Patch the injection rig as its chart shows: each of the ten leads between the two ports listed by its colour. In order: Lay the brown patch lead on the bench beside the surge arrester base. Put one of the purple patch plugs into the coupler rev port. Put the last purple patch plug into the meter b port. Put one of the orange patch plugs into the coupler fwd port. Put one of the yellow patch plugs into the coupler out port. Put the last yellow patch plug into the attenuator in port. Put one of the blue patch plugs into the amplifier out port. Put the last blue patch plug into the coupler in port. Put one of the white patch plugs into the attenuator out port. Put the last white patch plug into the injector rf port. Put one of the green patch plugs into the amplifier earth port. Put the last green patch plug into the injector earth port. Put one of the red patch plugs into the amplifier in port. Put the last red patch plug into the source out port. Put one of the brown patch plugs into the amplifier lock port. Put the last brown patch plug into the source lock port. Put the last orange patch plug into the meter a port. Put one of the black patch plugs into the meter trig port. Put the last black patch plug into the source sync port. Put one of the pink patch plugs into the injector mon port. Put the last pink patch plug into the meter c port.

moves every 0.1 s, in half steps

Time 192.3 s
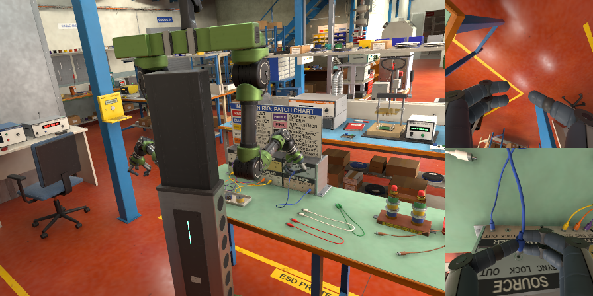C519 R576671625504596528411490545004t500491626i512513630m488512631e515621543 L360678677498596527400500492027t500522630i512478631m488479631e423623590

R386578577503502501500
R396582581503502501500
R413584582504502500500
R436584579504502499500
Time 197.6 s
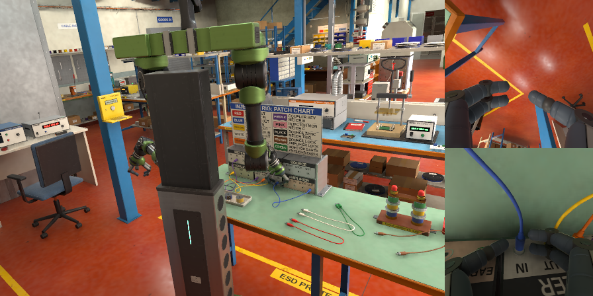C519 R561699654504596528412490547027t500477630i512521631m488522630e525623565 L359678677498596527400500492027t500522630i512478631m488479631e423623590

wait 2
Rm500499500
R499496498
R499490498
R498478494
R490464485
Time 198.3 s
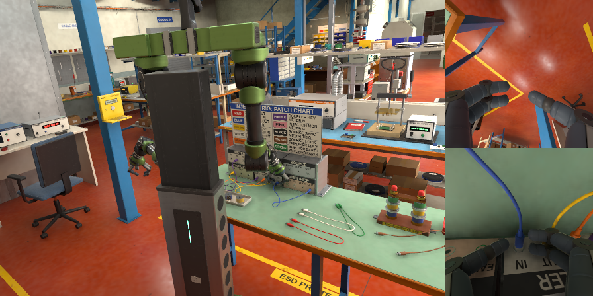C519 R560697654504596528412490547027t500477630i512521631m488521630e525623564 L360678677498596527400500492027t500522630i512478631m488479631e423623590

R479450467500502500500
R468438448503512503500
R463430429507528506500
R467434418512546508500
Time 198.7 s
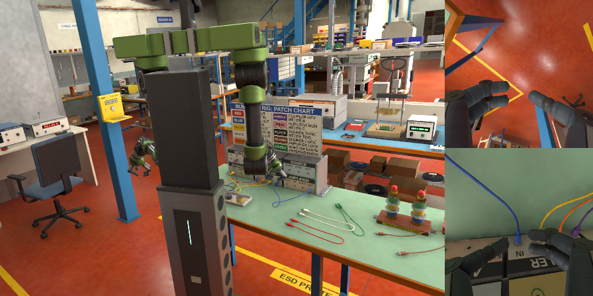C519 R555687646505595530417487554027t500477630i512521631m488521630e523623556 L359678677498596527400500492027t500522630i512478631m488479631e423623590

R479446420515564511500
R492462428518576515500
R502474435519582516500
R507484440519584516500
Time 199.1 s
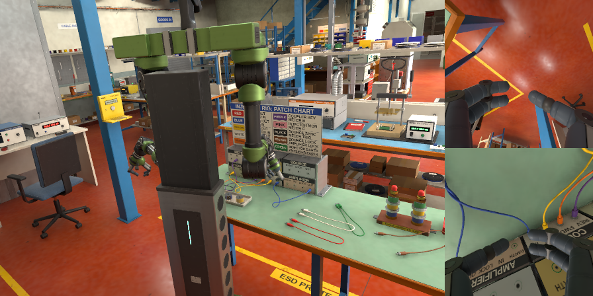C519 R554680634511593536447475581027t500477630i512521631m488521630e521622545 L359678677498596527400500492027t500522630i512478631m488479631e423623590

R509490443518584515500
R512494446516584513500
R516496451516584513500
R519498454516584513500
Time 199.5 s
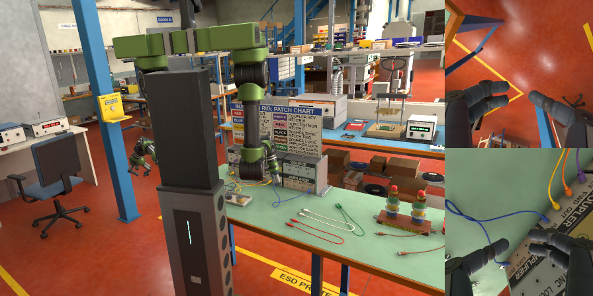C519 R556679626522590537492464593027t500477630i512521631m488521630e518621539 L359678677498596527400500492027t500522630i512478631m488479631e423623590

R520500456516586515500
R518500457516584513500
R519500459514582514500
R516500464511574513500
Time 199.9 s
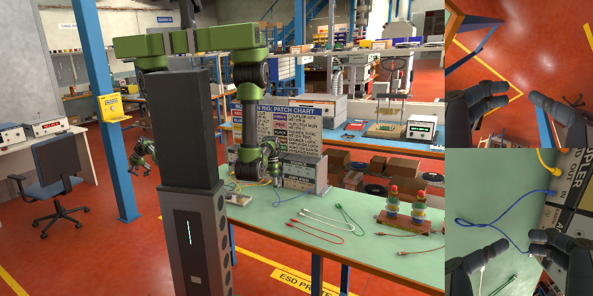C519 R560679619532589532537457582027t500477630i512521631m488521630e515620537 L359678677498596527400500492027t500522630i512478631m488479631e423623590

R514500469509564512500
R512500476507550508500
R508500482507538506500
R507498489504524505500
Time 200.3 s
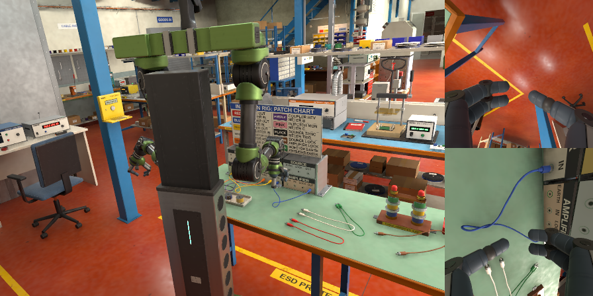C519 R562679615535590526561457566027t500477630i512521631m488521630e512620536 L359678677498596527400500492027t500522630i512478631m488479631e423623590

R504498492
hold
R501500497
hold
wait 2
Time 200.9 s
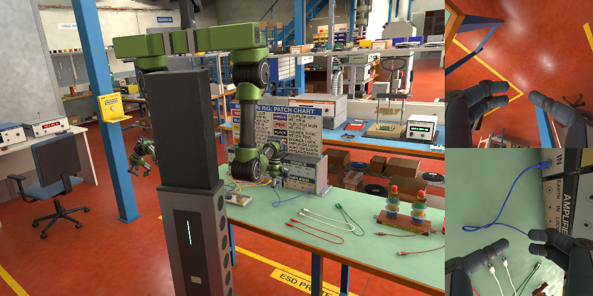C519 R562679615535590525564457564027t500477630i512521631m488521630e512620536 L359678677498596527400500492027t500522630i512478631m488479631e423623590

R503498497500508500500
R504498492501516502500
R506498487504528505500
R508498482505538509500
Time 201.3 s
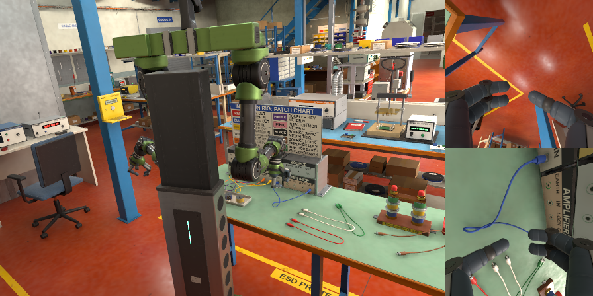C519 R562679614536590523570457557027t500477630i512521631m488521630e511620537 L360678677498596527400500492027t500522630i512478631m488479631e423623590

R514496475506554511500
R517494472505566513500
R520494469506576515500
R522492466504580518500
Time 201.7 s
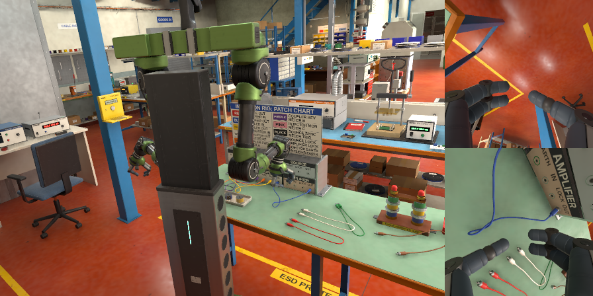C519 R565679609536592512589462526027t500477630i512521631m488521630e509620538 L359678677498596527400500492027t500522630i512478631m488479631e423623590

R523492464505584519500
R523490464505584519500
R521490464507586519500
R521490464505584519500
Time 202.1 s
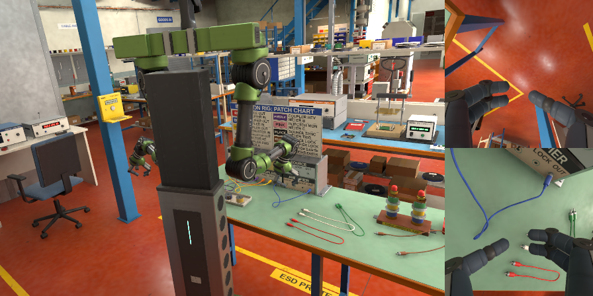C519 R569677603528596499594472481027t500477630i512521631m488521630e507620541 L360678677498596527400500492027t500522630i512478631m488479631e423623590

R521490464505584519500
R521492464505584519500
R521492464505586519500
R520492463507586519500
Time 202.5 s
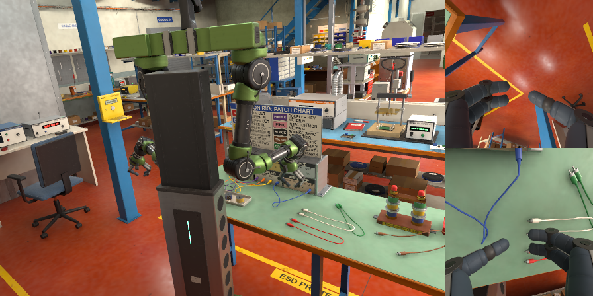C519 R572676598515599492577483438027t500477630i512521631m488521630e504620545 L360678677498596527400500492027t500522630i512478631m488479631e423623590

R520492463507584519500
R518494461507584519500
R516494462507584519500
R516496462507584519500
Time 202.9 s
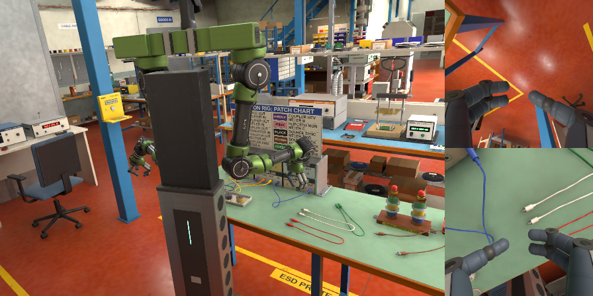C519 R574675592499600492540493409027t500477630i512521631m488521630e502620549 L360678677498596527400500492027t500522630i512478631m488479631e423623590

R516498462507584519500
R513502461507584519500
R511508462506586517500
R511514460508586516500
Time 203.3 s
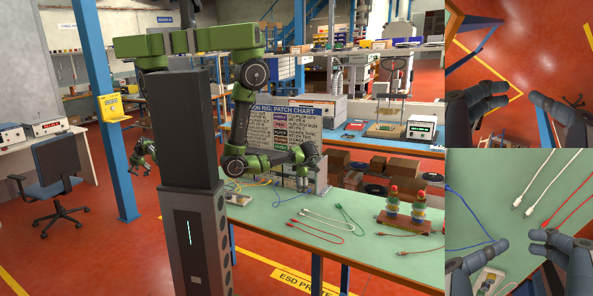C519 R576675586487599500494499400027t500477630i512521631m488521630e499619553 L360678677498596527400500492027t500522630i512478631m488479631e423623590

R509522460508586516500
R507532461508584516500
R506548464507580514500
R505566468507574512500
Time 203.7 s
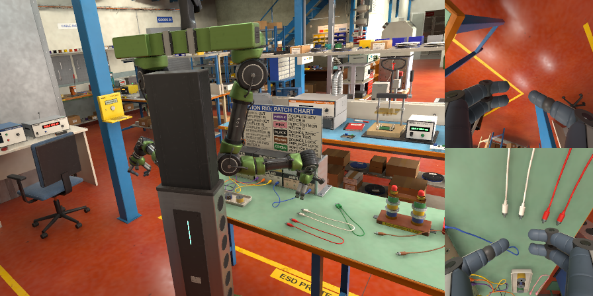C519 R577681580480597513449501414027t500477630i512521631m488521630e494618557 L359678677498596527400500492027t500522630i512478631m488479631e423623590

R504580475505556509500
R503584484502536506500
R501574491
R500556496500506500500
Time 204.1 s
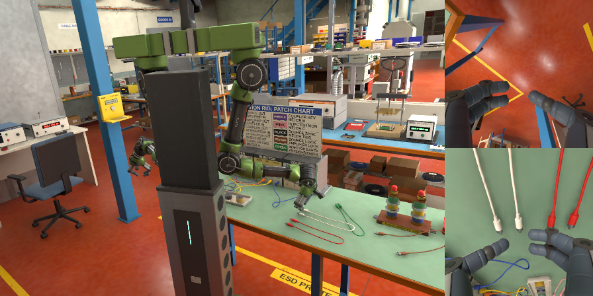C519 R578694578480596519432500427027t500477630i512521631m488521630e494618559 L359678677498596527400500492027t500522630i512478631m488479631e423623590

R501534497
hold
hold
hold
hold
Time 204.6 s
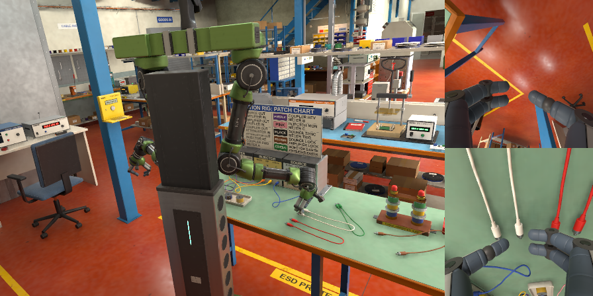C519 R578697578480596519432500427027t500477630i512521631m488521630e495618559 L359678677498596527400500492027t500522630i512478631m488479631e423623590

R497510499500498500500
R497522499
R497536499501496502500
R497542499501496502500
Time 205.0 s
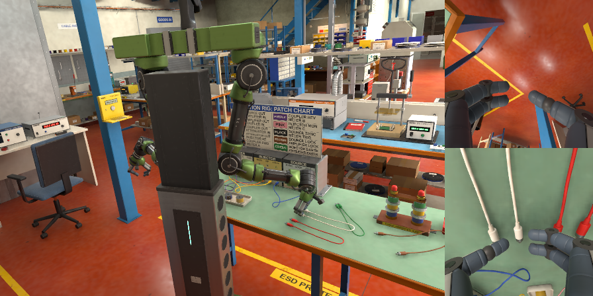C519 R577701578479596519433500426027t500477630i512521631m488521630e496619559 L359678677498596527400500492027t500522630i512478631m488479631e423623590

R499538498
R499530498
R499518498
hold
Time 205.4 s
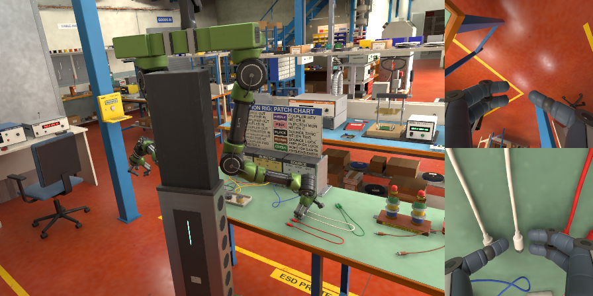C519 R577705578479596518434500425027t500477630i512521630m488521630e498619559 L359678677498596527400500492027t500522630i512478631m488479631e423623590

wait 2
Ri500500502
hold
Rt500505500i500496502m500495501
Ri500496501
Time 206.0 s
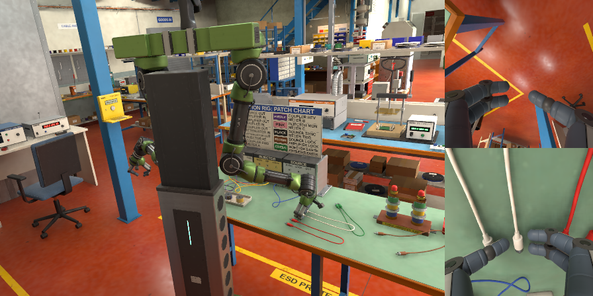C519 R577705578479596518434500425023t500479630i512520630m488519631e498619559 L359678677498596527400500492027t500522630i512478631m488479631e423623590

Rt500505500i500496501m500495500
Rt500505500i500496501m500494500
Rt500505500i500496501m500494500
Rt500505500i500496501
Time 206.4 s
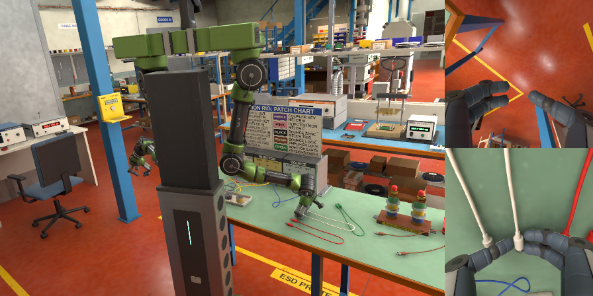C519 R577705578479596518434500425011t500485629i512515629m488513631e498619559 L359678677498596527400500492027t500522630i512478631m488479631e423623590

Rt500505500i500496501m500494499
Rt500499500i500496501m500499499
Rt500499500i500499501
Rt500509494i500495498m500493496
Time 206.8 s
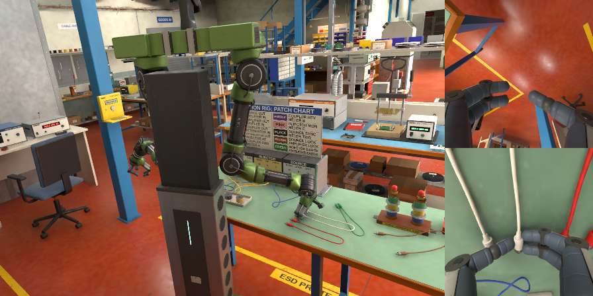C519 R577705578479596518434500425009t500486630i512512630m488511631e498619559 L359678677498596527400500492027t500522630i512478631m488479631e423623590

Rt500518487i500490494m500486492
Rt500523481i500485490m500482488
Rt500520485i500484491m500481488
hold
